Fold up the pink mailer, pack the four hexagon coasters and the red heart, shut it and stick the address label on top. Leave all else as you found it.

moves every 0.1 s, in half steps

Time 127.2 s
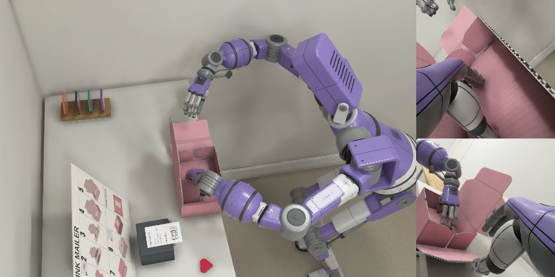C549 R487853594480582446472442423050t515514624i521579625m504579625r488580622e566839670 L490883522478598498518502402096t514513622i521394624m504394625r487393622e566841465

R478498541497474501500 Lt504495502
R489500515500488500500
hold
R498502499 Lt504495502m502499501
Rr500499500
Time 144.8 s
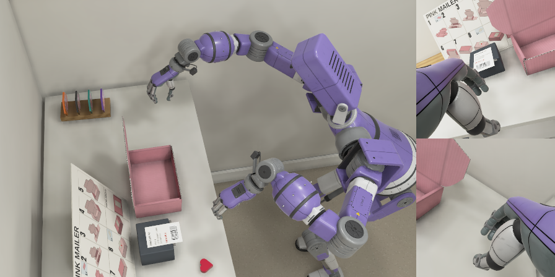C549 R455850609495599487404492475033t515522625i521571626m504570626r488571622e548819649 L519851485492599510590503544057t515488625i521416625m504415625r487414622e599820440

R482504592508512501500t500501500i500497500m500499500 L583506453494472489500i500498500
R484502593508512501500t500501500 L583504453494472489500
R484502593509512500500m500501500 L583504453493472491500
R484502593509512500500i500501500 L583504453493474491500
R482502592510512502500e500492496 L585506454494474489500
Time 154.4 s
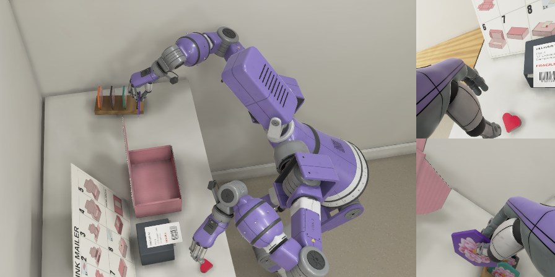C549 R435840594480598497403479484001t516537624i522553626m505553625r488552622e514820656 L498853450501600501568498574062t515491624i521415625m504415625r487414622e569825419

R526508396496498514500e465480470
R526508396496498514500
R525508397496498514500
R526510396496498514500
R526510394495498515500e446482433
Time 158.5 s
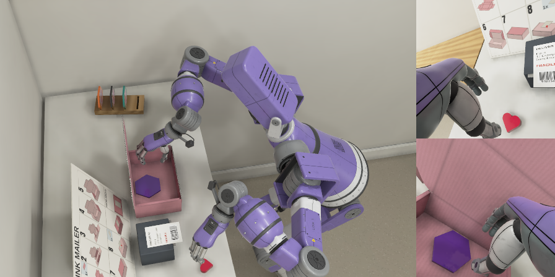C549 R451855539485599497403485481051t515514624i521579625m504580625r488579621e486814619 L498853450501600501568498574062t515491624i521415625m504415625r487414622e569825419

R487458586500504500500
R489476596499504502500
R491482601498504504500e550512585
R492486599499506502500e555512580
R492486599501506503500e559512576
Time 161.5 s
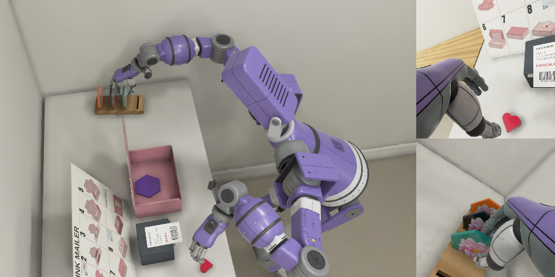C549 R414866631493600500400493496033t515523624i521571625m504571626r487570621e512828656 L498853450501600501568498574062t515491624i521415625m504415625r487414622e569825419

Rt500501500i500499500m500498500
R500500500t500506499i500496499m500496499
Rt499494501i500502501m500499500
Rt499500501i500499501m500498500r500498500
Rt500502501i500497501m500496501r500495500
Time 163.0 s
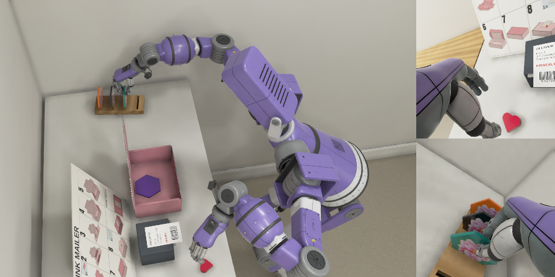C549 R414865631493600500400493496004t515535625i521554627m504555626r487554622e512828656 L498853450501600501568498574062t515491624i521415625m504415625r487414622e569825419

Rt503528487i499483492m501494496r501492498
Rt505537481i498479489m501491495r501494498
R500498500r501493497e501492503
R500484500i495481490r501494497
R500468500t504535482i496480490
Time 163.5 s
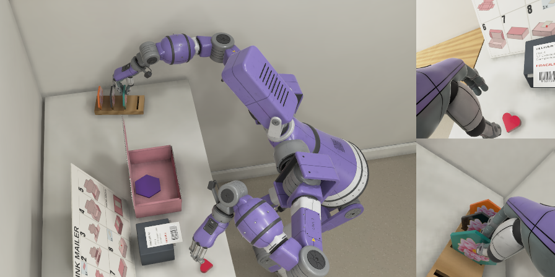C549 R414864631493600500400493496001t516537624i522553626m505553624r487553622e512827656 L498853450501600501568498574062t515491624i521415625m504415625r487414622e569824419

R500456500i497479490m500493497r502493497
R500446500
R501426498
R503412493i498476488r500496498
R518418469498498504500
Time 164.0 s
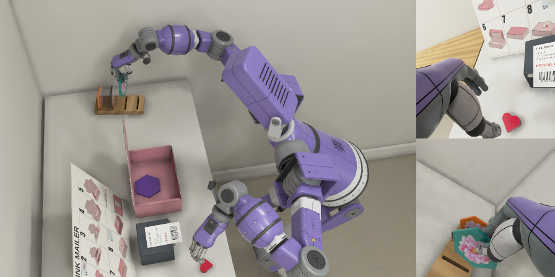C549 R415845629492600499400492496000t517538624i521555626m504553625r488550621e510822654 L498853450501600501568498574062t515491624i521415625m504415625r487414622e569824419

R534442443499498506500e511482505
R547472427499498506500e518488510
R553492414499496508500t502533483i499475488
R554502410499496508500
R555500408499494508500
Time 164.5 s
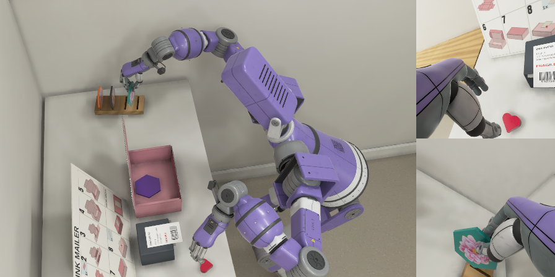C549 R427839608484599499401484493000t517538624i521555626m504552625r488549621e514820656 L498853450501600501568498574062t515491624i521415625m504415625r487414622e569825419

R552502409499494508500
R551502409498496510500
R543504405498496510500e482488486
R533504403497496512500e472482475
R528506401497494512500t501533483m500494497e464482467
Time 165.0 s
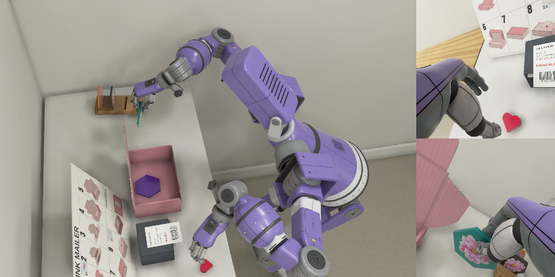C549 R438840581474596496404474490000t517538624i521555626m504552625r488549621e510818652 L498853450501600501568498574062t515491624i521415625m504415625r487414622e569824419

R526508400497494512500e457484458
R524506399498494514500e452486449
R524506399498496514500e449486441
R524506399496496514500e450484435
R525506397496494514500e451482422
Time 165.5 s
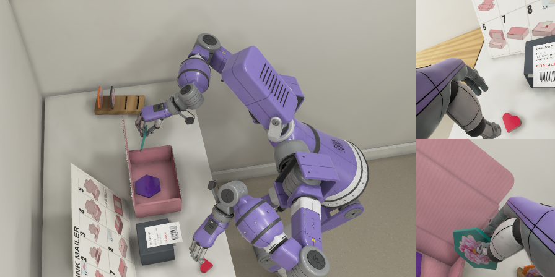C549 R444842553462592493409461486000t517538624i521555626m504552625r487550621e497814638 L498853450501600501568498574062t515491624i521415625m504415625r487414622e569824419

R526506400498494514500
R523510401498496514500t500533483
R519522410498496514500
R513542425500496511500e469510421
R502566455499498506500e478524451
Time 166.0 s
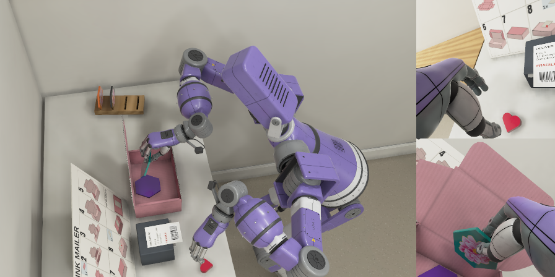C549 R449849530451587491415451483000t516538624i521555626m504553625r487550621e485813615 L498853450501600501568498574062t515491624i521415625m504415625r487414622e569824419

R491582485e485542480
R488574497e488542493
R492556499
R494542499
R496532500
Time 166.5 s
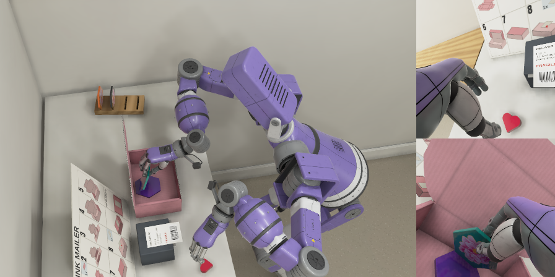C549 R446865529451587490415450483000t516538624i521555626m504553625r487550621e482823612 L498853450501600501568498574062t515491624i521415625m504415625r487414622e569825419

R497518501
R500504500t499532483m501495497r501496498
hold
hold
R498506499501500498500t499517493i499487495m500497499r500498499
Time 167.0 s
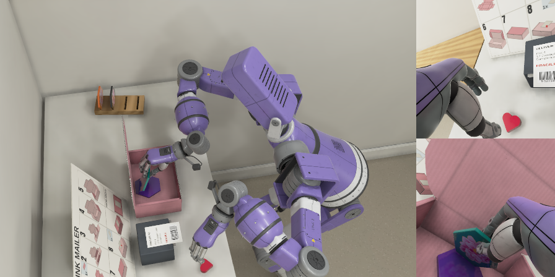C549 R446867529451587490415450483001t516538624i521555626m505553624r488550621e482824612 L498853450501600501568498574062t515491624i521415625m504415625r487414622e569825419

R498508499500500496500t501500500i500499500m499500500r500499500
R500512500501500492500t500499500i500501500m499501500r500501500
R501516503503500488500t500499500i500502500m500502500r500502500
R502518501503500484500t500500499i500503499m500503500r500503500
R504522502503500482500t500499499i500503499m500503500r500504500e501496498
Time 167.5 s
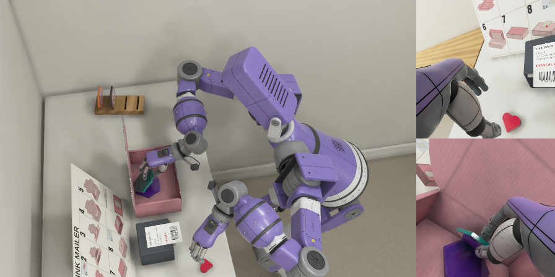C549 R447871529461592492410460482008t516534624i521557626m504555624r487552621e482825612 L498853450501600501568498574062t515491624i521415625m504415625r487414622e569825419

R508526501503500482500t499493500i500512500m500510501r500511500
R510530502503500482500t499487500i500516499m500515501r500517501
R510532502502500486500t498481499i500521498m500521500r500519500
R512528503502500490500t499478498i500516498m501523498r500513500
R518522503503500493500t500488499i500508500m500512499r500511500
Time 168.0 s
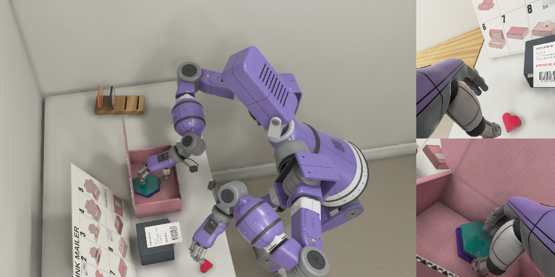C549 R450879530473596495406472482055t515511624i521580624m504581624r487573621e482827612 L498853450501600501568498574062t515491624i521415625m504415625r487414622e569825419

R522516505502500494500t500498500i500501501m500502500r500508500
R516508503500500496500t500505501
R510496502501500494500m500497501
R503458503502500490500t500501501e505464504
R497414507504500486500e509440510
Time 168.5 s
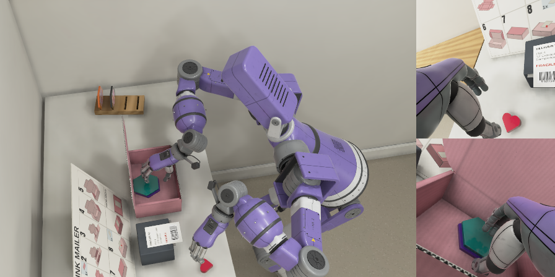C549 R453874531480598496404479481050t515514624i521580625m504580625r487580621e482825613 L498853450501600501568498574062t515491624i521415625m504415625r487414622e569825419

R490396518503500488500e515442520
R482398531501500492500e521448533
R481418555501502494500t500499500
R484440578
R485460596499504502500
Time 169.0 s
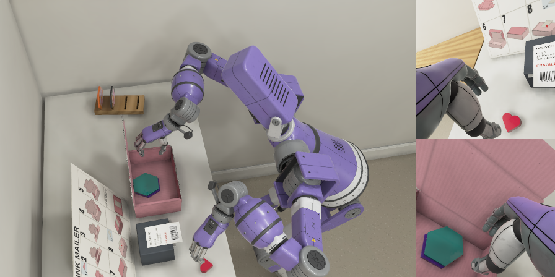C549 R450852545485599497403485482050t515514625i521580625m504580625r487580621e489814625 L498853450501600501568498574062t515491624i521415625m504415625r487414622e569824419

R489478602498504504500
R489484606500506504500e554514587
R489484606500506504500e561510581
R489482606499506502500
R489484606499504502500
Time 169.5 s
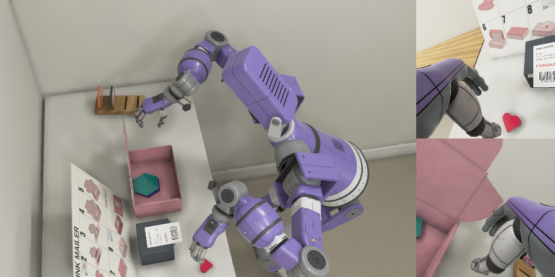C549 R447847574482598497403482487051t515514625i521580625m504580625r487580621e504817647 L498853450501600501568498574062t515491624i521415625m504415625r487414622e569824419

R485486605501504503500
R481486605499506502500
R462492597500506500500
R442502584501504498500
R426508575502504494500e504498502
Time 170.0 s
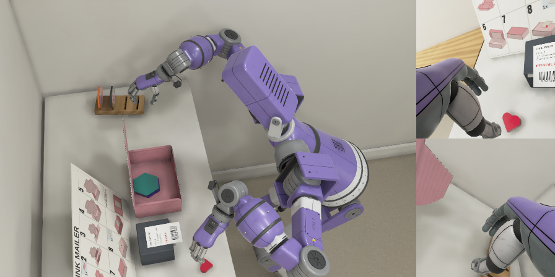C549 R436845601482598497402482491051t515514625i521580625m504580625r487580621e517824659 L498853450501600501568498574062t515491624i521415625m504415625r487414622e569824419

R420510570501504492500e485492489
R417510566501504494500
R417512566502504494500
R418512565502504494500
R418512565502504494500
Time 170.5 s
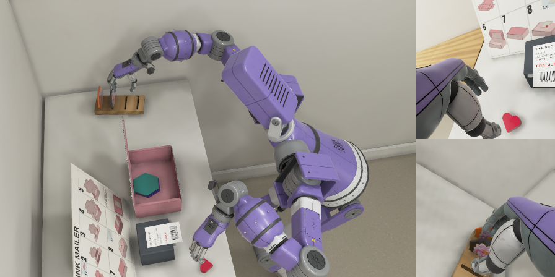C549 R414848620490599499401490494051t515514625i521580625m504580625r487580621e511822654 L498853450501600501568498574062t515491624i521415625m504415625r487414622e569825419

R414512567502504494500
R421512562502504494500
R452508536
hold
R498498499
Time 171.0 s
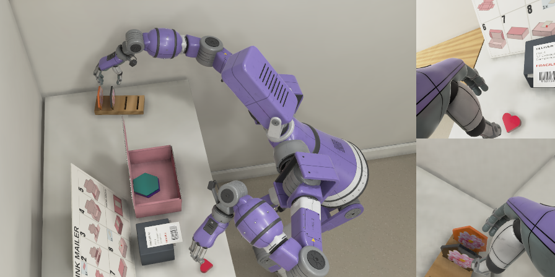C549 R402850631493600500400493496051t515514625i521580625m504580625r487580621e500822644 L498853450501600501568498574062t515491624i521415625m504415625r487414622e569825419

hold
R498504499t500503500i500497500m500497500r500497500
R501526498t500508500i500492500m500492500r500492500
R501546498500502500500t500504500i500498500m500499500r500494500e508508508
R500550500t501515497i500492499m500496499r500495500e506512511
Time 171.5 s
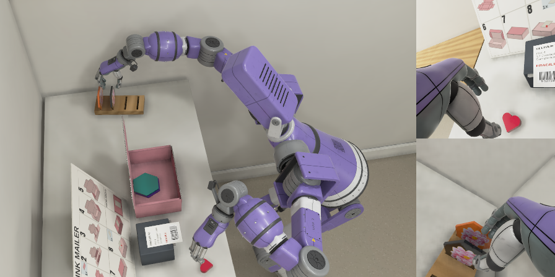C549 R401857630493600500400493497041t515520625i521575625m504575625r487574621e501823645 L498853450501600501568498574062t515491624i521415625m504415625r487414622e569825419

R500544500t500502500i500497500m500497500
R500544500t500503500i500495500r500496500
R500538500m500496500
R500524500t500507499i500496500m500499500
Rt501519495i500490498m500495499
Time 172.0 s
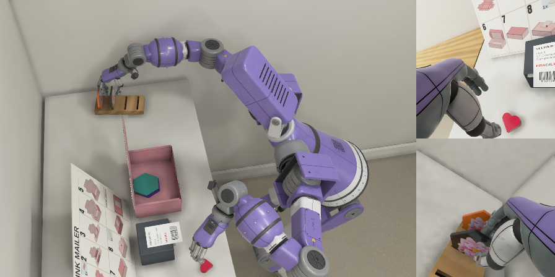C549 R402866631493600500400493497028t515527624i521569625m504571625r487570621e502827647 L498853450501600501568498574062t515491624i521415625m504415625r487414622e569825419

Rt500502500i500498500m500499500
Rt500494501i500502500
hold
Rt500498501i500499500m500498500r500498500
Rt500503500m500496500r500495500
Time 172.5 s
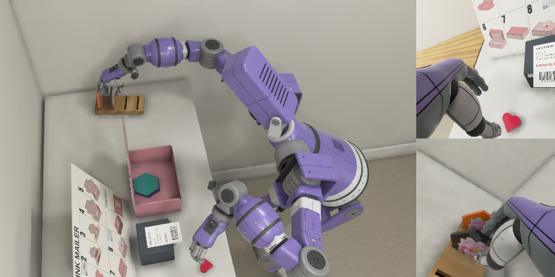C549 R402866631493600500400493497026t515526624i521567625m504568625r487569621e502827647 L498853450501600501568498574062t515491624i521415625m504415625r487414622e569825419

Rt500504500
Rt500504500i500497500m500496500r500495500
Ri500497500m500496500r500495500
Rt499503500m500496500r500495500
Rt499503500i500497500m500496500r500495500
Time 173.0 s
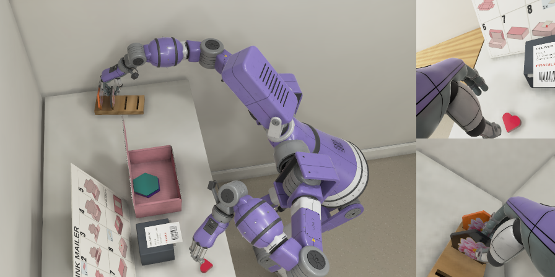C549 R402866630493600500400493497016t515532624i521563625m504562625r487561621e502827647 L498853450501600501568498574062t515491624i521415625m504415625r487414622e569825419

Rt500503500i500497500m500496500r500495500
Rt500503500i500497500m500496500r500495500
Rt500503500i500497500m500496500r500495500
Rt500503500i500497500m500496500r500495500
Rt500504500i500497500m500496500r500495500
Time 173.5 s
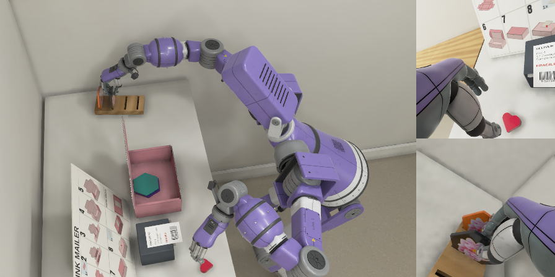C549 R402866630493600500400493497007t515535624i521558625m504556625r487554622e502827647 L498853450501600501568498574062t515491624i521415625m504415625r487414622e569825419

Rt500499500i500496500m500496500r500500499
Rm500496500r500501499
Ri500496500m499500500
Ri500496500m500501500
R500498500i500496500
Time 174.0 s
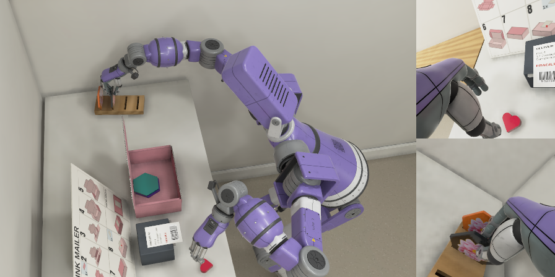C549 R402866630493600500400493497006t515533624i521553625m504555625r487555621e502827647 L498853450501600501568498574062t515491624i521415625m504415625r487414622e569825419

R500484500t501508498i500498499m500497499
R500466500t502521492i500491495m500493497r501498499
R501454498t504532486i499485492m501490496r501496499
R501444498t504533484i499482491m501490495
R501422498t503531485i498481491m501490495
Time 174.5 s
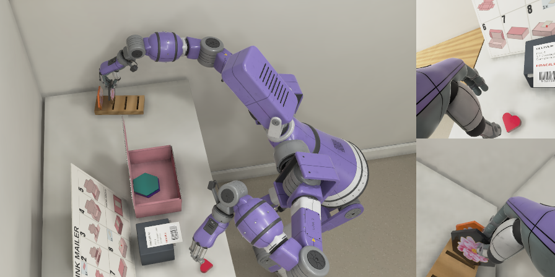C549 R402854630493600500400493497001t516538623i519554625m504553625r488552621e501824646 L498853450501600501568498574062t515491624i521415625m504415625r487414622e569825419

R508408492i499480490m500489494r500497499e497456486
R529424469499498502500i501479490e515466506
R553450444499498506500
R567476431499496508500
R575496423499496508500
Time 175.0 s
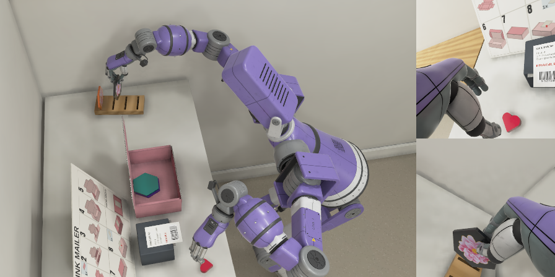C549 R413839618488599500401488495000t516538623i519555625m503552625r488551620e506818649 L498853450501600501568498574062t515491624i521415625m504415625r487414622e569824419

R574502421498496506500
R574500419498496506500
R576500420497496507500
R574502421499496508500e515498511
R564502412499496508500e499490497
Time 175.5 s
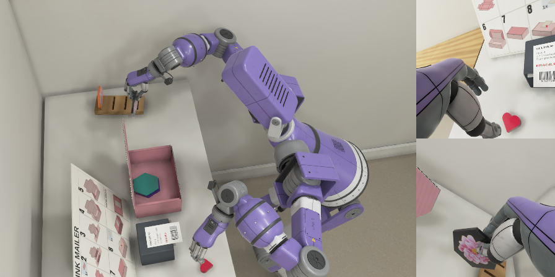C549 R433840595480598498402479492000t516538623i519555625m503552625r488551620e512820655 L498853450501600501568498574062t515491624i521415625m504415625r487414622e569825419

R551502407498494510500t501529486i500478489e486488487
R539504399497494512500e472486475
R529506397497496512500e460486465
R526506394496494514500e453482451
R526504396498494514500
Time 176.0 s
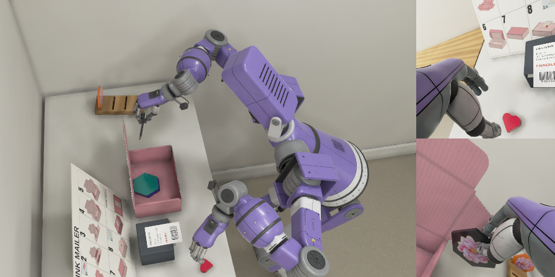C549 R441840568468595495406467488000t516538623i522554625m503552625r488551620e504816647 L498853450501600501568498574062t515491624i521415625m504415625r487414622e569824419

R526504394498494514500
R526504394498494514500
R526504394498496514500e449484417
R525506397497496516500e455484408
R520516404498494514500e461494409
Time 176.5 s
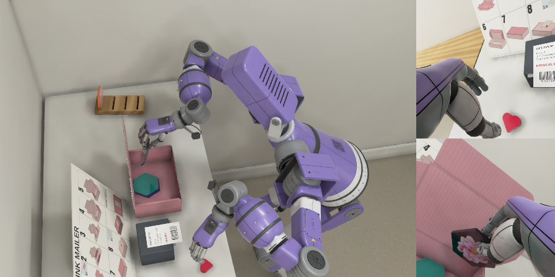C549 R448842539455589492413454484000t516538623i522554625m503552625r488551620e489812625 L498853450501600501568498574062t515491624i521415625m504415625r487414622e569825419

R514532417497496512500e467506420
R504562445499498508500e473526447
R494584478t500529485e481542472
R488580497
R491564500
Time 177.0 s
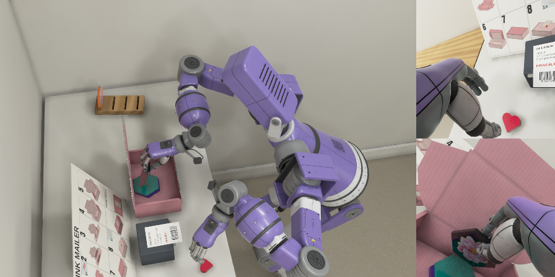C549 R447859529451587491415450483001t516537623i522554625m503552625r488551620e483819612 L498853450501600501568498574062t515491624i521415625m504415625r487414622e569825419

R494546499
R496534500
R497518501
hold
R500504500
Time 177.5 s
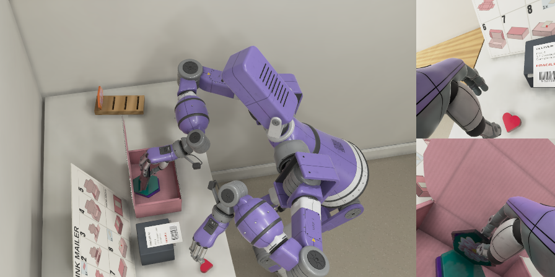C549 R446865529451586490415450483001t516537623i522553625m503552625r488551620e482824612 L498853450501600501568498574062t515491624i521415625m504415625r487414622e569825419

Rt499530486i498480490
hold
hold
hold
hold
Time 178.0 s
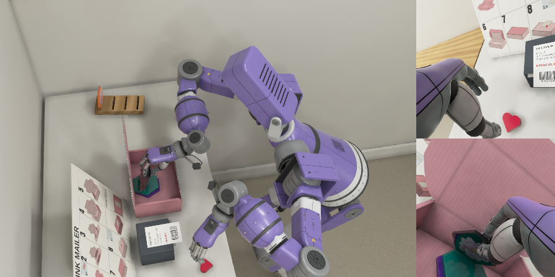C549 R446865529451587491415450483001t515537623i520553625m503552624r488551620e482824612 L498853450501600501568498574062t515491624i521415625m504415625r487414622e569825419

R497506501501500498500t500516494i500490495m501495497r500499500
R497508501500500496500t501500500i501500500m500499500r500499500
R500512500502500490500t500499500i500501500m500501500r500501500
R502514501503500488500t500499499i500502500m500502500r500502500e501492498
R502518501503500484500t499500499i499503500m500503500r500504500
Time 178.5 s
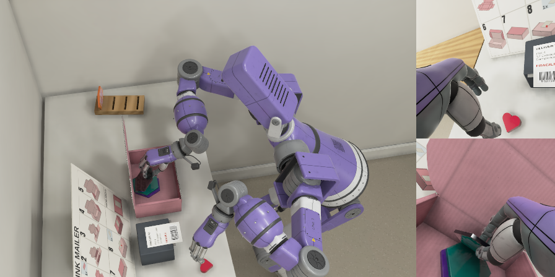C549 R446868529457590492412457483006t515533624i520555625m503553624r488552620e482824612 L498853450501600501568498574062t515491624i521415625m504415625r487414622e569824419

R504520500503500482500t500499499i500503500m500503500r500504500
R506526501503500482500t500494500i500510500m500510500r500511501
R508530501503500484500t500487500i501517500m500518500r500511501
R512530503502500486500t500482499i501524499m500523499r500515501
R514528504502500490500t500481499i502520499m502522499r500516500
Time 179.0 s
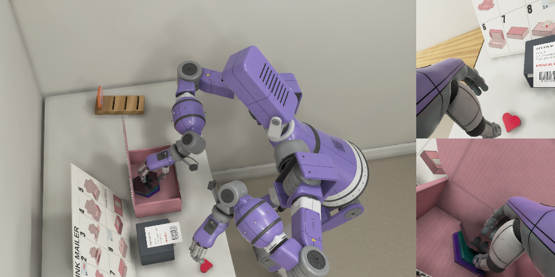C549 R449876529472596494406471482044t515517624i520576624m503575624r488568622e482826612 L498853450501600501568498574062t515491624i521415625m504415625r487414622e569824419

R518522503501500492500t500491500i501509500m501510500r500514500
R520516504502500494500t500499501i500500501m501501501r500509500
R515512505502500496500t500504501r500504500
R512502503501500494500i500498501
R503460503502500490500e504468506
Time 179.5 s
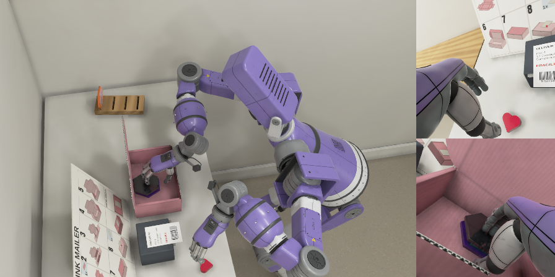C549 R454878530477597496404477481052t515513624i521580625m504580625r488579621e482827612 L498853450501600501568498574062t515491624i521415625m504415625r487414622e569824419

R495418507504500486500t500501500m500499500e509442510
R488396517504500486500e515440520
R484402532502500490500e520452535
R482420557e527466553
R484440578500502500500e534480572
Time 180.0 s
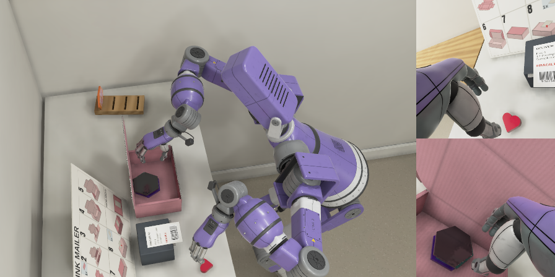C549 R450854540485599497403485481051t515514624i521579626m504580625r488580621e486814620 L498853450501600501568498574062t515491624i521415625m504415625r487414622e569825419

R487462595499504502500e540498583
R491478601499506502500e547508588
R491484605498506504500e554516587
R491484605498506504500e559516580
R490484603499506502500
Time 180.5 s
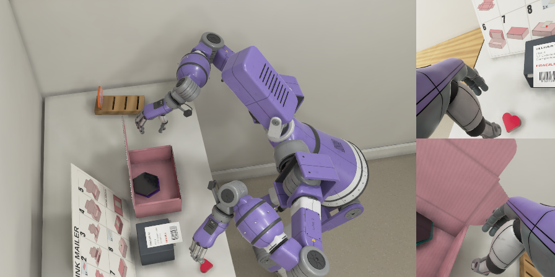C549 R448848568482598497403482487051t515514624i521579626m504580625r488580621e501817643 L498853450501600501568498574062t515491624i521415625m504415625r487414622e569825419

R490484604501506503500
R488486604501504503500
R483486604499504502500
R462492593500506500500
R438500578501506498500
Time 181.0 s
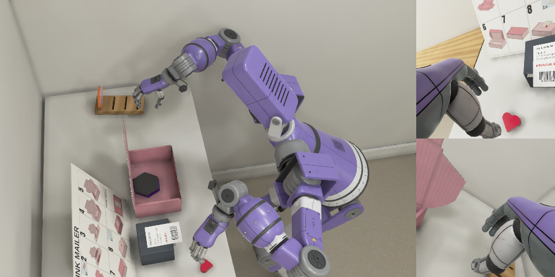C549 R442845595481598497402481491051t515514624i521579626m504580625r488580621e517823658 L498853450501600501568498574062t515491624i521415625m504415625r487414622e569824419

R419506565502504496500e498502499
R412508558502502494500e481496488
R408508556502504494500e470492478
R409510554501504494500
R409508554500504496500
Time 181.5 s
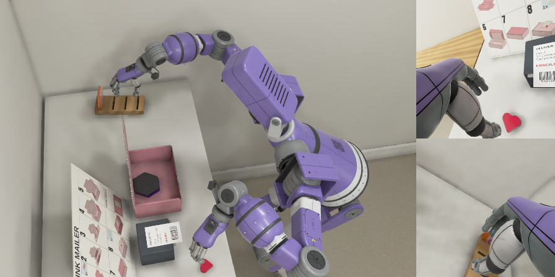C549 R418847612487599498401487494051t515514624i521579626m504580625r488580621e511822654 L498853450501600501568498574062t515491624i521415625m504415625r487414622e569825419

R409510554502504496500
R410510552502504496500
R410510552502504496500
R423508543503502497500
R438506532503502497500
